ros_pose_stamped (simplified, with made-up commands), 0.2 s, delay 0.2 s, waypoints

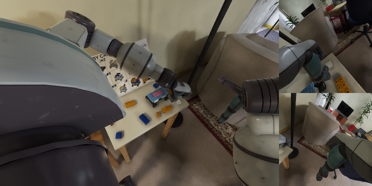R 597 73 1000, 0 0 -100, 100 0 0, 119, tips 21 -14 152, 30 130 154, 6 130 155. L 596 314 788, 5 -1 -100, -98 20 -5, 22, tips 24 -29 133, 25 -88 135, 8 -55 93. Base. Head 58 53. Camera 143 63 1457, 31 51 -80, 85 -52 0
right_pose: {position: {x: 0.5966, y: 0.0732, z: 1.0001}, orientation: {x: 0.707, y: 0.707, z: 0.000, w: 0.001}}
right_gripper: {position: 0.1190}
right_thumb: {thumb_x: 0.0213, thumb_y: -0.0135, thumb_z: 0.1519}
right_index: {index_x: 0.0300, index_y: 0.1296, index_z: 0.1536}
right_middle: {middle_x: 0.0057, middle_y: 0.1303, middle_z: 0.1545}
left_pose: {position: {x: 0.5957, y: 0.3142, z: 0.7879}, orientation: {x: -0.634, y: 0.773, z: -0.018, w: 0.016}}
left_gripper: {position: 0.0217}
left_thumb: {thumb_x: 0.0236, thumb_y: -0.0290, thumb_z: 0.1332}
left_index: {index_x: 0.0250, index_y: -0.0875, index_z: 0.1352}
left_middle: {middle_x: 0.0082, middle_y: -0.0546, middle_z: 0.0931}
base: {forward: 0.0000, left: 0.0000, turn_left: 0.000}
head: {pan: 1.021, tilt: 0.930}

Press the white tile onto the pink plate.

right_pose: {position: {x: 0.5965, y: 0.0734, z: 0.9995}, orientation: {x: 0.707, y: 0.707, z: 0.000, w: 0.000}}
right_index: {index_x: 0.0300, index_y: 0.1295, index_z: 0.1536}
right_middle: {middle_x: 0.0057, middle_y: 0.1302, middle_z: 0.1545}
left_pose: {position: {x: 0.5998, y: 0.3111, z: 0.7715}, orientation: {x: -0.633, y: 0.774, z: -0.021, w: 0.019}}
left_thumb: {thumb_x: 0.0241, thumb_y: -0.0304, thumb_z: 0.1332}
left_index: {index_x: 0.0250, index_y: -0.0876, index_z: 0.1352}
left_middle: {middle_x: 0.0080, middle_y: -0.0547, middle_z: 0.0930}
base: {forward: -0.0003, left: 0.0004, turn_left: -0.001}
head: {pan: 1.017, tilt: 0.932}
